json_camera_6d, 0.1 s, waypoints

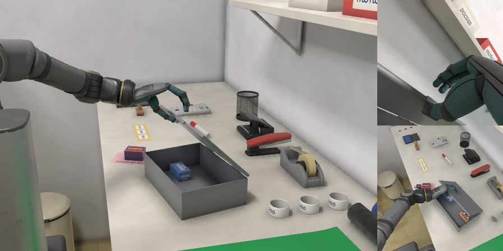R -25 -32 1030, 67 69 29, 74 -65 -18, 29, tips 12 18 105, 18 59 105, 3 59 105. Camera 516, 0 -94 -33
{"arm": {"position": [-0.025, -0.032, 1.030], "rotation": [-0.061, -0.333, 0.941, 0.740, -0.648, -0.181], "gripper": 0.029, "thumb": [0.012, 0.018, 0.105], "index": [0.018, 0.059, 0.105], "middle": [0.003, 0.059, 0.105]}}

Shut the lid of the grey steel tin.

{"arm": {"position": [-0.065, 0.040, 1.035], "rotation": [0.041, -0.330, 0.943, 0.637, -0.718, -0.279], "gripper": 0.028, "thumb": [0.013, 0.020, 0.105], "index": [0.018, 0.059, 0.105], "middle": [0.003, 0.059, 0.105]}}
